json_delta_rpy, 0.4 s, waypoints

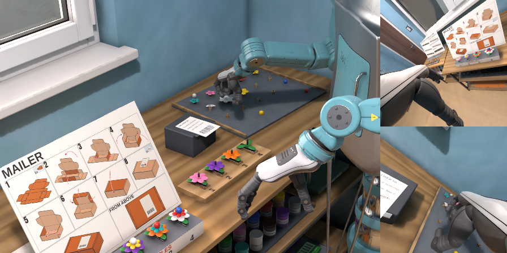R 346 -433 97, 0 1 -100, 45 -89 -1, 30, tips 16 16 107, 16 79 107, 6 43 74. L 408 387 294, 0 0 -100, -99 12 0, 96, tips 15 12 123, 21 -106 124, 4 -106 125. Base. Camera 654 1257 971, -9 -87 -49, -99 13 -4

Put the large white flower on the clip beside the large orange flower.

{"right": {"position": {"x": -22.8, "y": -156.6, "z": -39.7}, "rotation": {"roll": -0.4, "pitch": 0.0, "yaw": -10.2}, "thumb": {"thumb_x": 0.1, "thumb_y": -0.5, "thumb_z": 0.7}, "index": {"index_x": -0.1, "index_y": 0.0, "index_z": -0.1}, "middle": {"middle_x": 0.0, "middle_y": 0.1, "middle_z": -0.1}}, "left": {"position": {"x": 0.1, "y": 0.0, "z": -0.2}}, "base": {"forward": 0.1, "left": 0.1, "turn_left": 0.0}}
